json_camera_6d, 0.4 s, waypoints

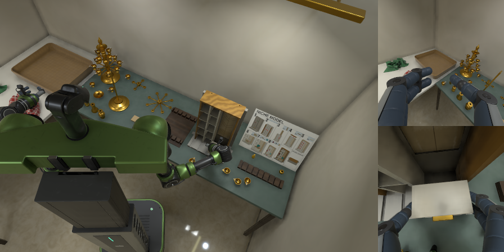R 182 157 1587, 18 13 98, 88 43 -22, 94, tips 0 -55 145, 12 56 146, -12 56 147. L -819 -191 1247, -30 -56 77, 95 -20 22, 34, tips 0 26 145, 12 -25 147, -12 -25 146. Base. Camera 2276, 6 -56 -83
{"right": {"position": [0.182, 0.157, 1.587], "rotation": [0.444, -0.896, 0.036, 0.879, 0.427, -0.215], "gripper": 0.094, "thumb": [0.000, -0.055, 0.145], "index": [0.012, 0.056, 0.146], "middle": [-0.012, 0.056, 0.147]}, "left": {"position": [-0.819, -0.191, 1.247], "rotation": [-0.035, -0.801, -0.597, 0.954, -0.204, 0.218], "gripper": 0.034, "thumb": [0.000, 0.026, 0.145], "index": [0.012, -0.025, 0.147], "middle": [-0.012, -0.025, 0.146]}, "base": [0.000, 0.000, 0.000]}

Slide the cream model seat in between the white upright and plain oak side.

{"right": {"position": [0.190, 0.144, 1.601], "rotation": [0.449, -0.893, 0.035, 0.875, 0.432, -0.219], "gripper": 0.079, "thumb": [0.000, -0.028, 0.144], "index": [0.012, 0.032, 0.146], "middle": [-0.012, 0.032, 0.147]}, "left": {"position": [-0.819, -0.191, 1.247], "rotation": [-0.036, -0.801, -0.597, 0.954, -0.205, 0.218], "gripper": 0.034, "thumb": [0.000, 0.026, 0.145], "index": [0.012, -0.025, 0.147], "middle": [-0.012, -0.025, 0.146]}, "base": [0.000, 0.000, 0.000]}
